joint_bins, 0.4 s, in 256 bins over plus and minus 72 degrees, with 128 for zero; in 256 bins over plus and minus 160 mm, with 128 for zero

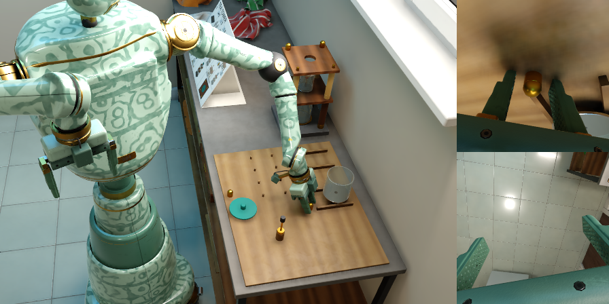R joints 132 35 -106 93 -99 119 -165, 430 -180 577, 1 0 -100, 0 100 0, 110. L joints 43 62 -91 73 51 -35 88, 400 521 26, 33 21 -92, -54 84 0, 40. Torso joints 488. Base. Camera 1130 -309 1314, -59 40 -70, 53 85 3

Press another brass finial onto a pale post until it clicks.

128 128 128 128 128 128 128 255 129 130 128 131 129 127 128 21 128 128 128 128
